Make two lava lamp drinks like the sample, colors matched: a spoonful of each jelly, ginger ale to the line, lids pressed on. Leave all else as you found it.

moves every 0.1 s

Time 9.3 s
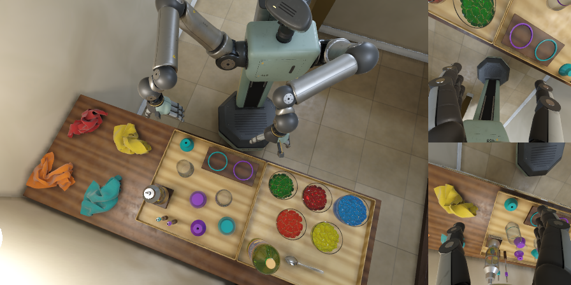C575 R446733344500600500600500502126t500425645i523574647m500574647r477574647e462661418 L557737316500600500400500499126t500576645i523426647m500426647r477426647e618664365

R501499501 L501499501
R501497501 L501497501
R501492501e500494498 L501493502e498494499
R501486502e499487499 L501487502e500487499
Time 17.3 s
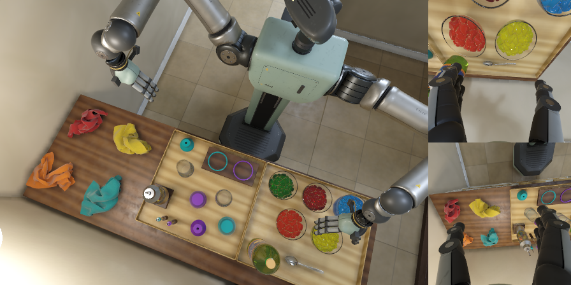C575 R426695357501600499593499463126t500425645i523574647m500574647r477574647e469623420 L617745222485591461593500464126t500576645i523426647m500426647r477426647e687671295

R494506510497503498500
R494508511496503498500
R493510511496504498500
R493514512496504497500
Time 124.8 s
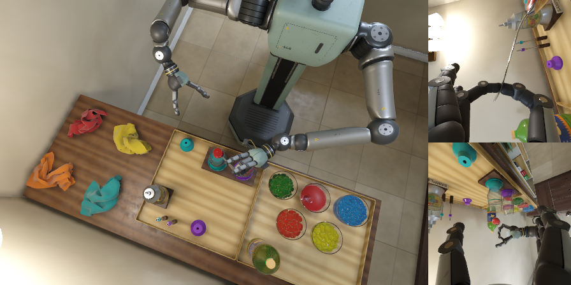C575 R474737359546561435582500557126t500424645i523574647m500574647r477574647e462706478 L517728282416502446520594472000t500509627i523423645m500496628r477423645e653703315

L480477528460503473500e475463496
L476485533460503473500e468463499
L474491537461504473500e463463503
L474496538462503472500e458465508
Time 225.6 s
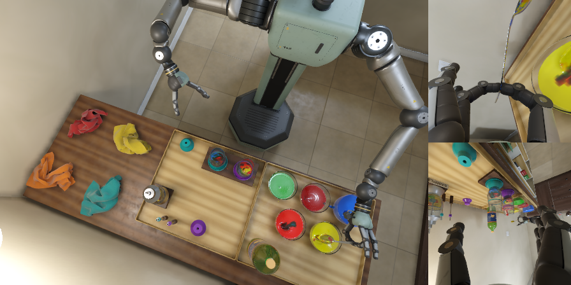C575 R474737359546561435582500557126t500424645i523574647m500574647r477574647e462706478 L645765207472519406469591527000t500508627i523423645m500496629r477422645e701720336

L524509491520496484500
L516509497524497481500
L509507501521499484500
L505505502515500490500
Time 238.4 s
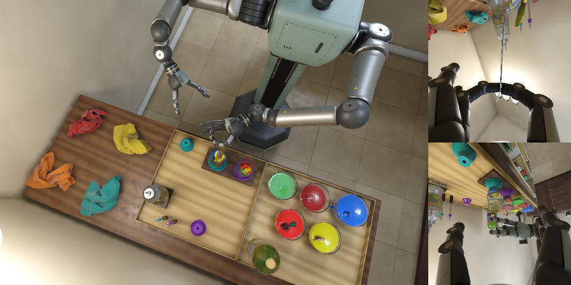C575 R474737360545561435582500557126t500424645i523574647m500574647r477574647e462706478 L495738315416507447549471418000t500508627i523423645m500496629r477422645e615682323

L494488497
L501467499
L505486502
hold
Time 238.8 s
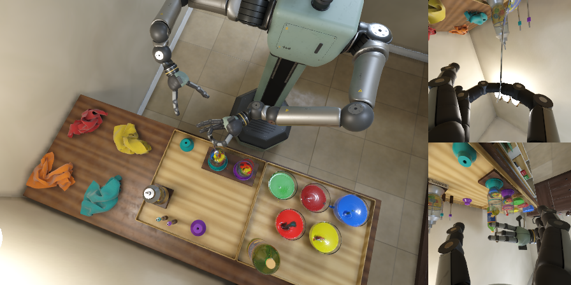C575 R474737359546561435582500557126t500424645i523574647m500574647r477574647e462706478 L494729315416508446550471418000t500508627i523423645m500496629r477422645e618682321

L501499501
hold
hold
hold
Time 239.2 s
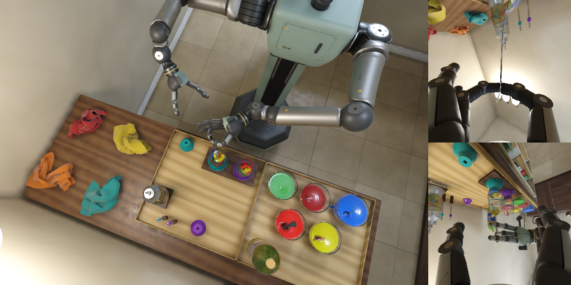C575 R473737359546561435582500557126t500424645i523574647m500574647r477574647e462706478 L494729315416508446550471418000t500508627i523423645m500496629r477422645e618682321

hold
hold
L502498500501499501500
L505492495506500505500
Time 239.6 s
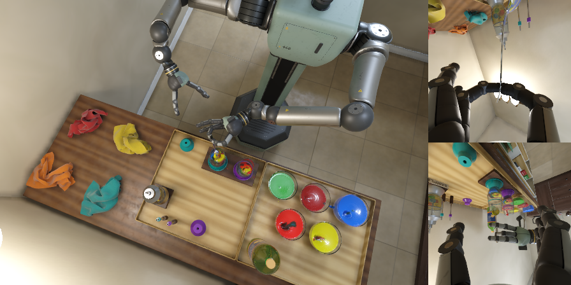C575 R474737359546561435582500557126t500424645i523574647m500574647r477574647e462706478 L494729314416508446550473418000t500508627i523423645m500496629r477422645e618682321

L510484488513500510500
L519476478524500518500e536513489
L525473471532499525500e544522487
L529479465537499529500e546530491
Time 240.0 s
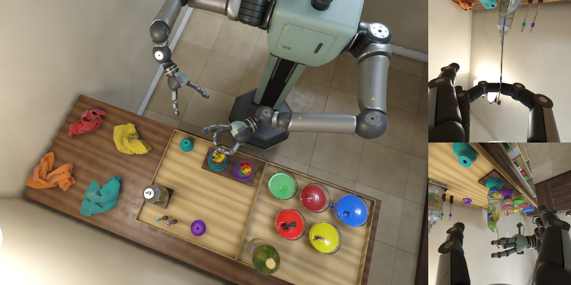C575 R474737359546561435582500557126t500424645i523574647m500574647r477574647e462705478 L501719304415505448552521417000t500508627i523423645m500496629r477422645e633688316

L530489463539498530500e542536495
L530500463541497531500e536539499
L528511465541497530500e530540503
L526520468541497530500e525542507
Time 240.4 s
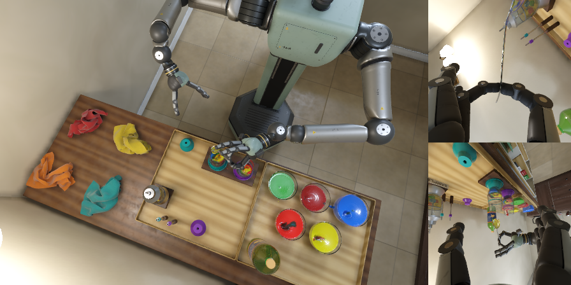C575 R474737359546561435582500557126t500424645i523574647m500574647r477574647e462706478 L513721287416501446531583454000t500508627i523423645m500496629r477422645e650704315

L524528472542497529500e520543510
L520535478544498529500e515542512
L516537484542498527500e510538513
L520535491537495524500e511535514
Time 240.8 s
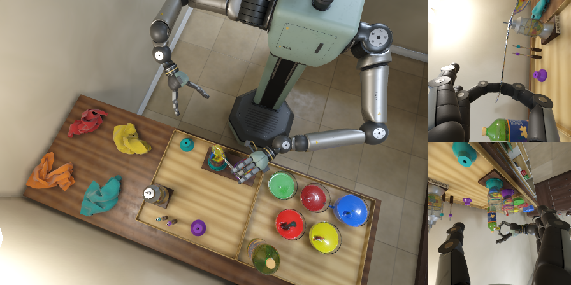C575 R474737359546561435582500557126t500424645i523574647m500574647r477574647e462705478 L521736277417504444494599516000t500508627i523423645m500496629r477422645e657722320

L529527496528492519500e516528514
L545516498516487512500m500531469e526518513
L559504498507483504500e532509511
L565500498503482501500e534505511
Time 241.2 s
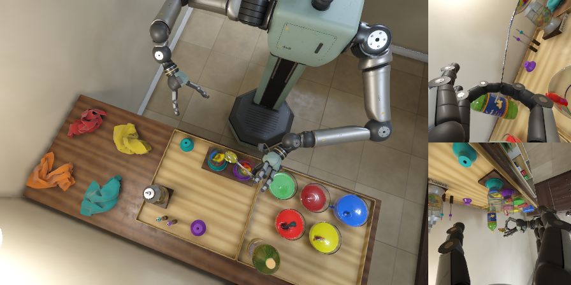C575 R474737359546561435582500557126t500424645i523574647m500574647r477574647e462706478 L542742275430507429475591534000t500508627i523423645m500496629r477422645e669730325

L567500497501481500500e531504512
L564507497500481499500e524507513
L562516497501481499500e518511514
L560523497501481499500e511515514
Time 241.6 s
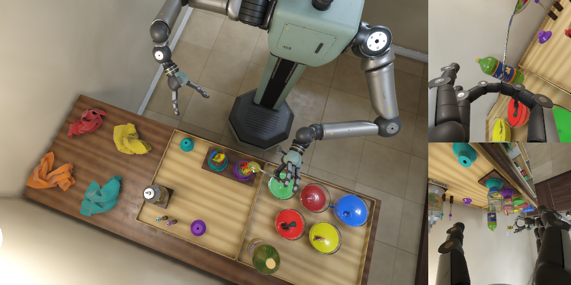C575 R474737359546561435582500557126t500424645i523574647m500574647r477574647e462705478 L569747272451509413467590528000t500508627i523423645m500496629r477422645e681733331

L558527497501481499500e506518514
L559531497501480499500e503520515
L557531497502481499500e504526522
L550527498506484495500e507526525
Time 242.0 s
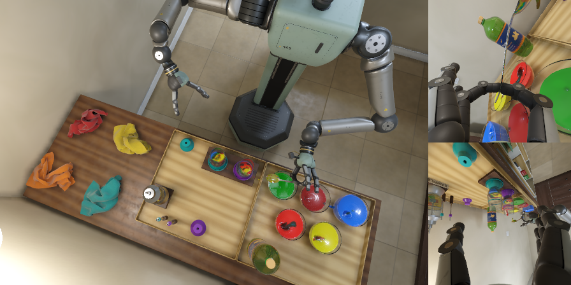C575 R474737359546561435582500557126t500424645i523574647m500574647r477574647e462705478 L594761270476513404462590522000t500508627i523423645m500496629r477422645e685741338

L541523499512488491500e509513516
L526516500518493488500
L514511500521497487500
L509508500521499488500e511500508
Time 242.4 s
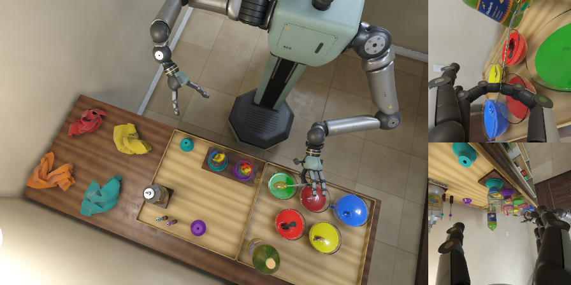C575 R474737359546561435582500557126t500424645i523574647m500574647r477574647e462705478 L604768269489541409476587542000t500508627i523423645m500496629r477422645e690742342

L507505500517499490500e505516519
L507503501512499493500e498522520
L504501502505500497500
hold
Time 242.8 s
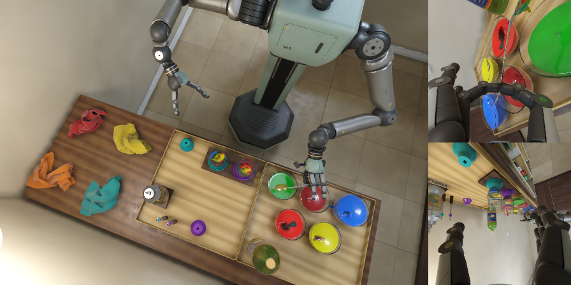C575 R474737359546561435582500557126t500424645i523574647m500574647r477574647e462705478 L606770269495554416483583554000t500508627i523423645m500496629r477422645e691747348

hold
L500499501
hold
Le496507504
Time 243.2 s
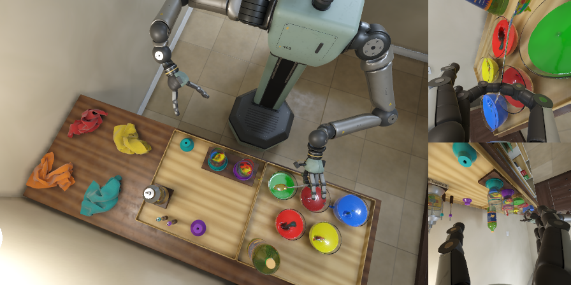C575 R474737359546561435582500557126t500424645i523574647m500574647r477574647e462705478 L606770269494554416483583554000t500508627i523423645m500496629r477422645e691747348

Le491512506
Le489514507
Le487514507
Le486514507
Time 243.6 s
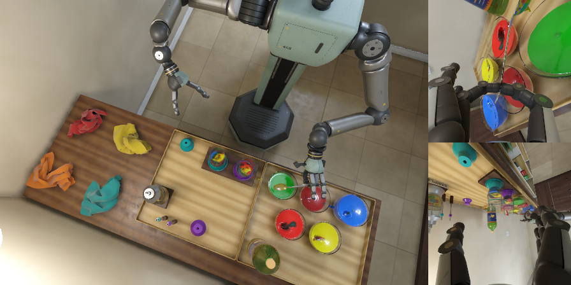C575 R474737359546561435582500557126t500424645i523574647m500574647r477574647e462705478 L606770269494554416483582554000t500508627i523423645m500496629r477422645e687753351

Le485515508
L501499501e484516510
Le482517511
L501499500500500500500e480517513
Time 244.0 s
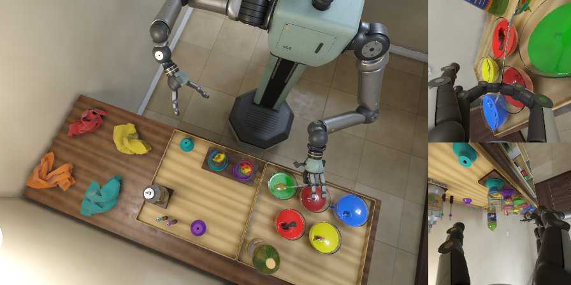C575 R474737359546561435582500557126t500424645i523574647m500574647r477574647e462705478 L606770269494554416483582554000t500508627i523423645m500496629r477422645e681759356

Le478518515
Le476518516
L500499501e475518518
Le473517519
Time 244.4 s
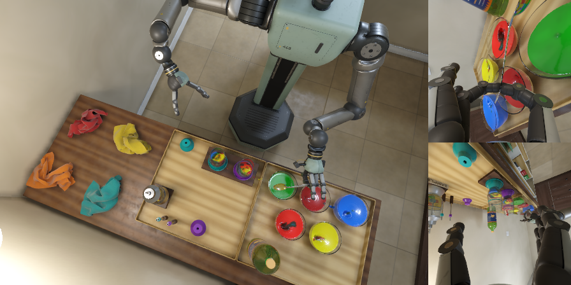C575 R474737359546561435582500557126t500424645i523574647m500574647r477574647e462705478 L606770269494554416483582554000t500508627i523423645m500496629r477422645e671767363

Le471516520
Le469515522
Le467513523
Le465511522
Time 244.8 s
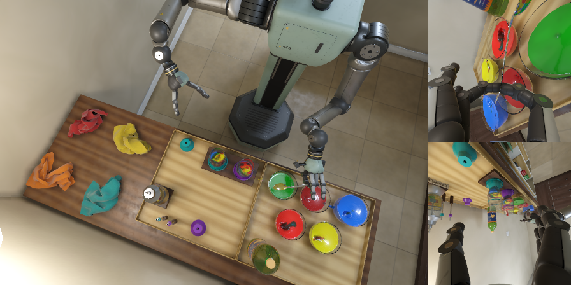C575 R474737359546561435582500557126t500424645i523574647m500574647r477574647e462705478 L606770269494554416483582554000t500508627i523423645m500496629r477422645e659774373

Le463509522
Le462506522
L501498500e461503522
L501498500499500499500e466501518
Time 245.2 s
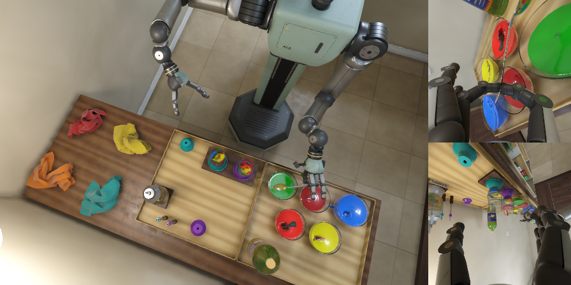C575 R474737359546561435582500557126t500424645i523574647m500574647r477574647e462705478 L606770269494554416484582554000t500508627i523423645m500496629r477422645e643777383

L503495500497501494500e485500508
L506492500494502488500e503500500
L508487500490504480500e515501496
L508485501488506474500
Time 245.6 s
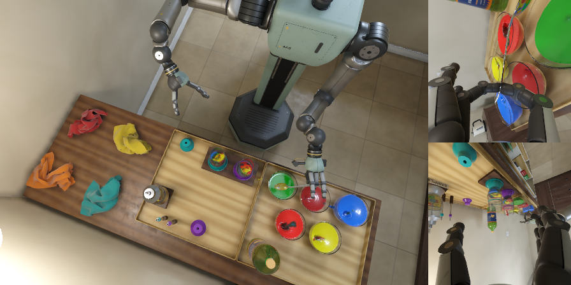C575 R474737359546561435582500557126t500424645i523574647m500574647r477574647e462705478 L608765269501545410506589545000t500508627i523423645m500496629r477422645e642777385

L506485502487507471500
L503487504487506471500
L500490505487506472500
L497495506488506475500
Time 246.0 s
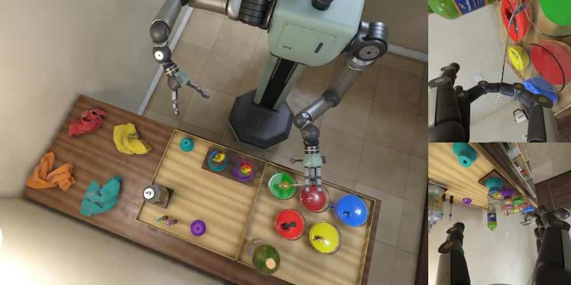C575 R474737359546561435582500557126t500424645i523574647m500574647r477574647e462705478 L609760270507526404543586527000t500508627i523423645m500496629r477422645e651777385

L497506505492504481500
L497515504495502487500
L497521502497501491500
L497523501499500494500
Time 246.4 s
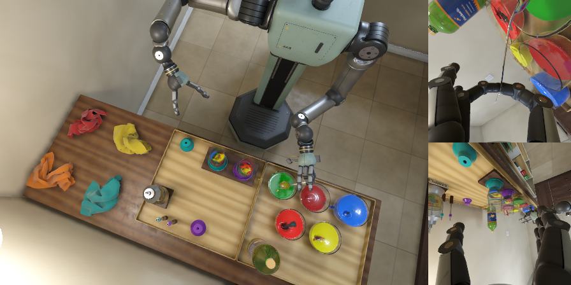C575 R474737359546561435582500557126t500424645i523574647m500574647r477574647e462705478 L607767271508515401564575516000t500508627i523423645m500496629r477422645e657777387

L498521500500500500500
L497517498501500506500
L497514497501500510500
L496511497501500512500
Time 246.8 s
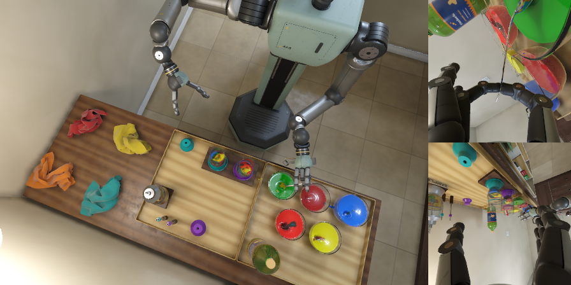C575 R474737359546561435582500557126t500424645i523574647m500574647r477574647e462705478 L605774270507517402556581517000t500508627i523423645m500496629r477422645e656778388

L496509497501501511500
L496508497501501509500
L496507497501500509500
L495506498501500509500e497500497
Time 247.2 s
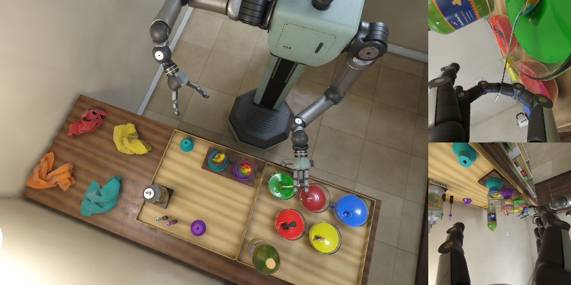C575 R474737359546561435582500557126t500424645i523574647m500574647r477574647e462705478 L603778269504519402544588519000t500508627i523423645m500496629r477422645e655778389

L496506498501500509500
L496507498501501508500
L496505499501501509500
L497503499501500509500
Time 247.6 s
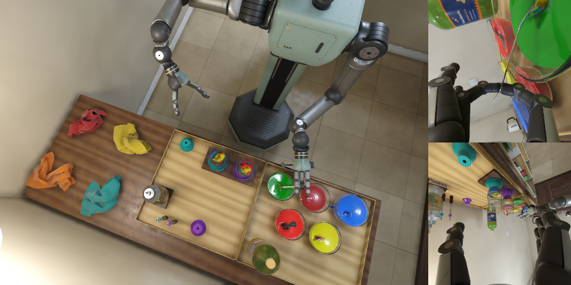C575 R474737359546561435582500557126t500424645i523574647m500574647r477574647e462705478 L602780268501521402535592520000t500508627i523423645m500496629r477422645e656778388

L499501500501500509500
L501501501501500510500
L503500501501500511500
L505499500501500511500
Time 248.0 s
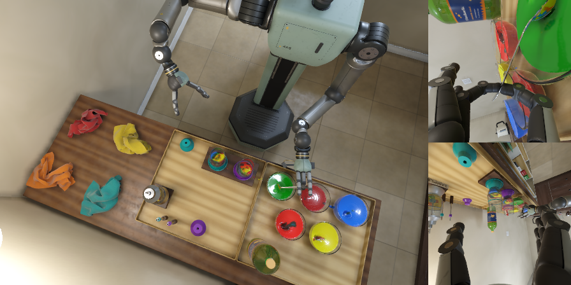C575 R474737359546561435582500557126t500424645i523574647m500574647r477574647e462705478 L602780267498523403519596522000t500508627i523423645m500496629r477422645e657778390

L507497500500500512500
L508496501500500513500
L510495502499501515500
L512493501497501518500
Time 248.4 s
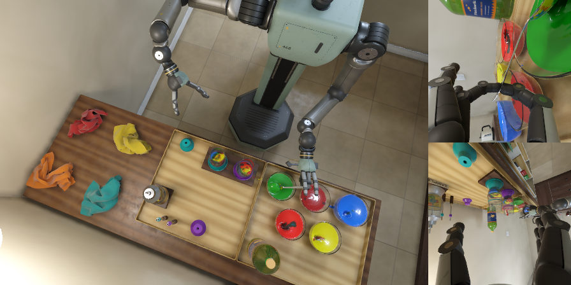C575 R474737359546561435582500557126t500424645i523574647m500574647r477574647e462705478 L606778267492521403499598521000t500508627i523423645m500496629r477422645e661778392

L512491501495502520500
L511488502493502520500
L511485502491501521500
L510483502490501520500
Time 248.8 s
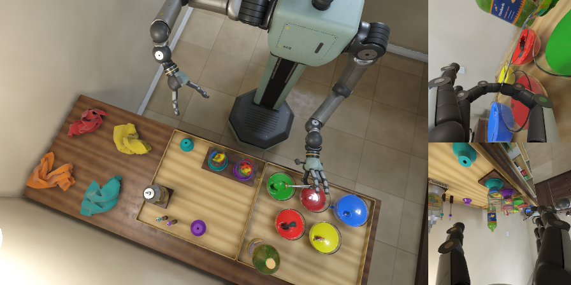C575 R474737359546561435582500557126t500424645i523574647m500574647r477574647e462705478 L610773267486508401470595512000t500508627i523423645m500496629r477422645e667777397

L507485502491501516500
L505490501494500510500
L503496500497500505500
L502498500
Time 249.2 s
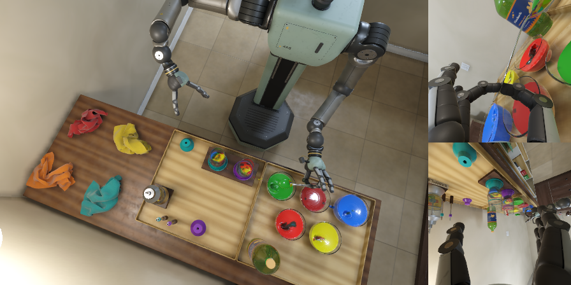C575 R474737359546561435582500557126t500424645i523574647m500574647r477574647e462705478 L611769268485499401458591505000t500508627i523423645m500496629r477422645e668777399

hold
hold
hold
hold
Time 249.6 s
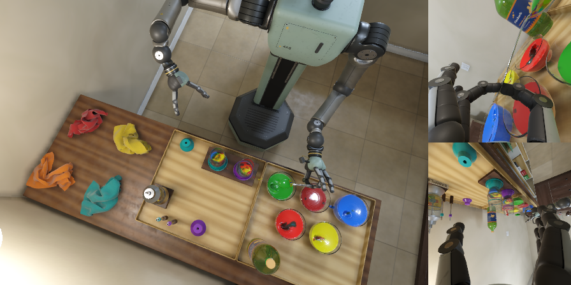C575 R474737359546561435582500557126t500424645i523574647m500574647r477574647e462705478 L612769268485499401458591505000t500508627i523423645m500496629r477422645e669777399

L502500500
hold
hold
L502499501
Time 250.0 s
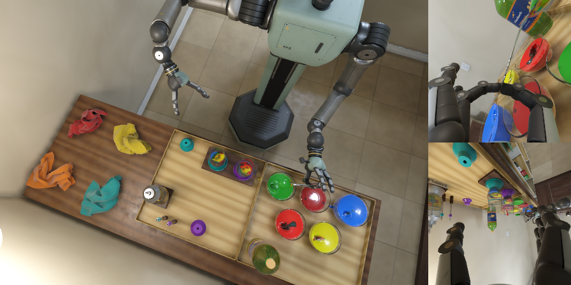C575 R474737359546561435582500557126t500424645i523574647m500574647r477574647e462705478 L612769267485499401458591505000t500508627i523423645m500496629r477422645e669777399

hold
L498498501500501500500
L489494501500504500500
L476489500501509500500
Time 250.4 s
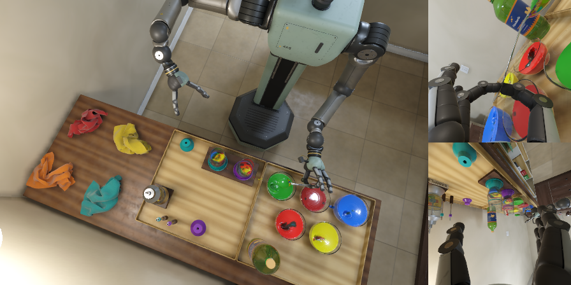C575 R474737359546561435582500557126t500424645i523574647m500574647r477574647e462705478 L608768268481499402459591507000t500508627i523423645m500496629r477422645e669777398

L461482500501515500500e509497479
L450478500502519500500
L446476500502521499500
L444475500502522499500
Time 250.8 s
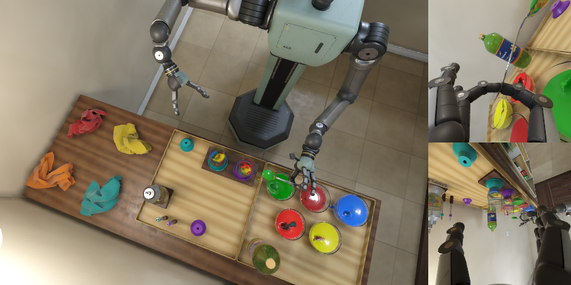C575 R474737359546561435582500557126t500424645i523574647m500574647r477574647e462705478 L585759268454502411464591520000t500508627i523423645m500496629r477422645e671775387

L444474500502522499500
L447474499500521498500
L453472499496519494500
L463468500490515487500
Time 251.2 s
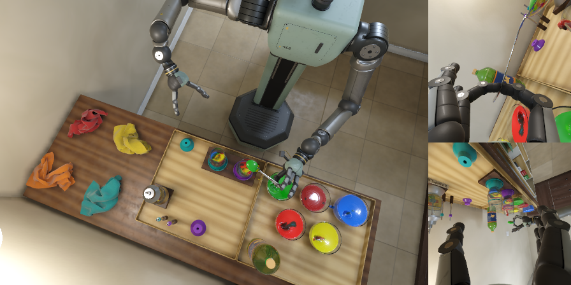C575 R474737359546561435582500557126t500424645i523574647m500574647r477574647e462705478 L563747268431503427478594525000t500508627i523423645m500496629r477422645e668771370

L478463503480509478500
L487459507471505472500
L488461512467503469500
L484464517466503468500
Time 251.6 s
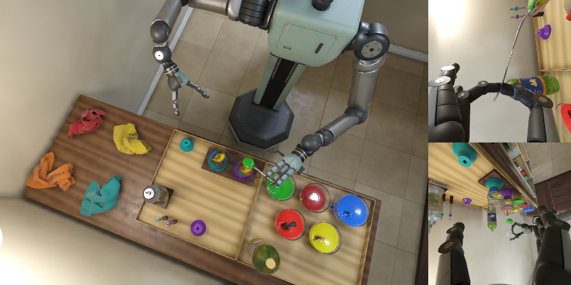C575 R474737359546561435582500557126t500424645i523574647m500574647r477574647e462706478 L555731272427502431520596482000t500508627i523423645m500496629r477422645e670764356

L478471522466503468500e500481474
L474481525467504468500
L471488529467504468500
L469494531467504468500
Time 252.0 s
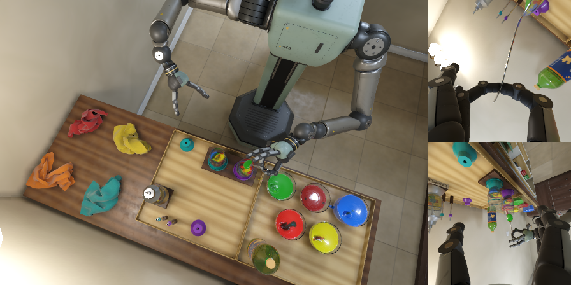C575 R474737359546561435582500557126t500424645i523574647m500574647r477574647e462705478 L543724283425503434555557439000t500508627i523423645m500496629r477422645e668756346

L469499531469503468500
L471503530470501468500
L472509529470500469500
L475512526473500472500
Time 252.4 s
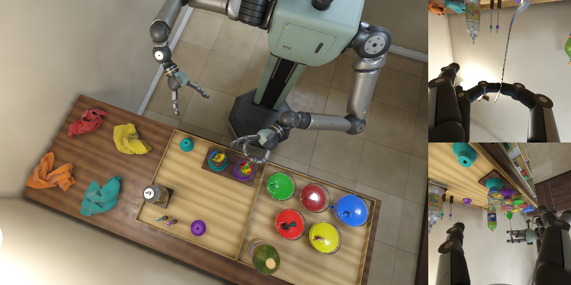C575 R474737359546561435582500557126t500424645i523574647m500574647r477574647e462705478 L530727296426507433567496426000t500508627i523423645m500496629r477422645e659753340

L482511518480500478500e479491488
L490517512488500486500
L498536507495500494500
L506519506496501501500
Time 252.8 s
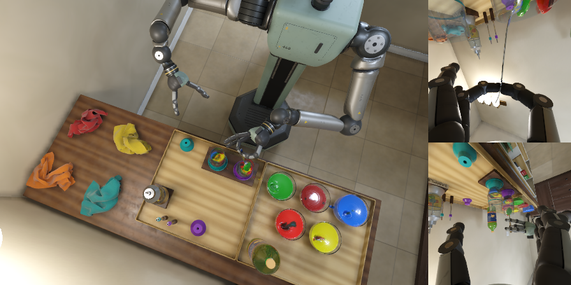C575 R474737359546561435582500557126t500424645i523574647m500574647r477574647e462706478 L526738301427509432564473428000t500508627i523423645m500496629r477422645e654752339

L513438510492504509500
L512416510493504509500
L500511500501500499500e499500501
L493569494505497493500
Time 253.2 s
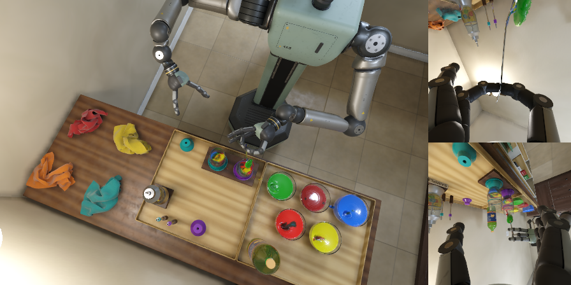C575 R474737360546561435582500557126t500424645i523574647m500574647r477574647e462705478 L528730302426503433564473428000t500508627i523423645m500496629r477422645e656750337

L502486502499500502500
L508432507495503507500
L501514500501500498500e500501501
L495570495506497493500e498515513
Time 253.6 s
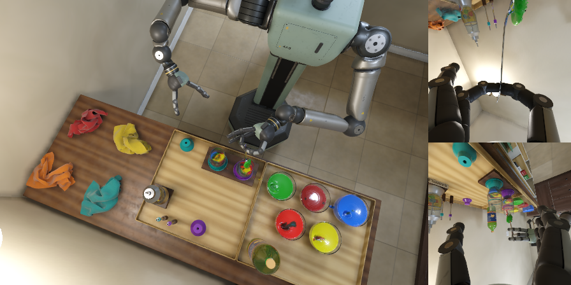C575 R474737359546561435582500557126t500424645i523574647m500574647r477574647e462705478 L528730302426503433564473428000t500508627i523423645m500496629r477422645e656750337

L503485503499500501500e499496496
L508432507494503506500
L500517500501500498500
L492586492508496491500
